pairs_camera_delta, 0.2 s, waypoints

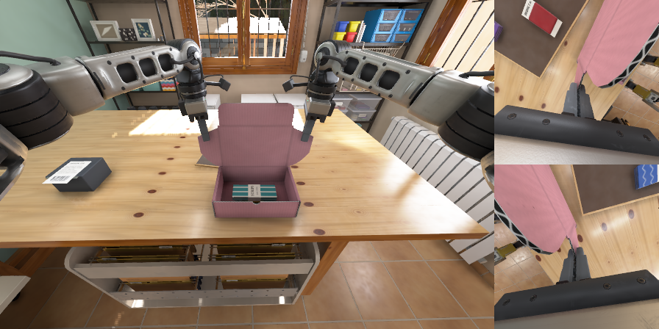R 177 -85 519, -8 77 63, 21 -60 77, 2. L -125 -86 517, 8 77 63, 21 60 -77, 2. Base. Head 0 38. Camera 450, 0 -79 -62

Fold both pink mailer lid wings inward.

R: position x=-4 y=+5 z=-6 rotation rx=+0.0 ry=+10.8 rz=+8.4 grip=-2 | L: position x=+4 y=+6 z=-6 rotation rx=+0.0 ry=-11.0 rz=-8.6 grip=-2 | base forward=+0 left=+0 turn_left=+0.0
